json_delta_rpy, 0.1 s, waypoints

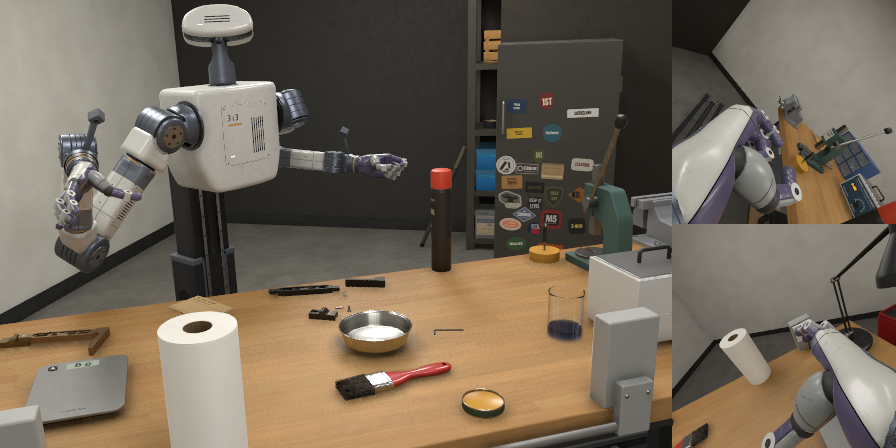R 386 -564 324, 82 22 -53, 30 -95 5, 96, tips 15 -37 106, 21 130 107, 4 130 108, -13 131 104, -31 125 83. L 304 442 219, 96 -27 -9, -27 -96 0, 15, tips 18 -26 107, 17 -68 108, 7 -43 74, -10 -40 66, -22 -39 59. Base. Camera 1503 -1202 619, -64 72 -27, 75 65 -4

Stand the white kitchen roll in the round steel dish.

{"right": {"position": {"x": 55.4, "y": -18.1, "z": -10.0}, "rotation": {"roll": 0.7, "pitch": 0.1, "yaw": -4.0}, "thumb": {"thumb_x": -0.1, "thumb_y": 0.8, "thumb_z": 0.5}, "index": {"index_x": -0.1, "index_y": 0.0, "index_z": -0.1}, "middle": {"middle_x": 0.1, "middle_y": -0.2, "middle_z": 0.3}, "ring": {"ring_x": 0.1, "ring_y": -0.2, "ring_z": -0.4}, "little": {"little_x": -0.1, "little_y": 0.4, "little_z": -0.6}}, "left": {"position": {"x": -0.8, "y": 0.2, "z": 0.3}, "rotation": {"roll": 0.1, "pitch": 0.0, "yaw": -0.1}, "thumb": {"thumb_x": -0.5, "thumb_y": 0.4, "thumb_z": 0.0}, "index": {"index_x": -0.3, "index_y": 0.0, "index_z": -0.1}, "middle": {"middle_x": 0.0, "middle_y": 0.0, "middle_z": -0.4}, "ring": {"ring_x": -0.1, "ring_y": -0.1, "ring_z": -0.6}, "little": {"little_x": 0.2, "little_y": 0.0, "little_z": 0.1}}, "base": {"forward": 0.3, "left": 0.3, "turn_left": 0.0}}
